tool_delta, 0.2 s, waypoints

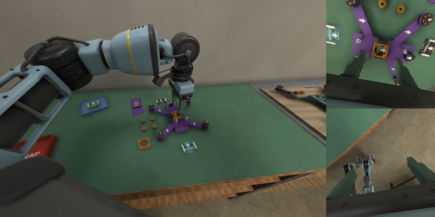R 394 175 20, 0 100 0, 95 0 -33, 110. L 59 295 330, 1 100 -1, -28 1 96, 61. Base. Head 19 44. Camera 381, 0 69 72, 100 0 0

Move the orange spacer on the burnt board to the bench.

R500500500 L501499524500500500495 B500500500
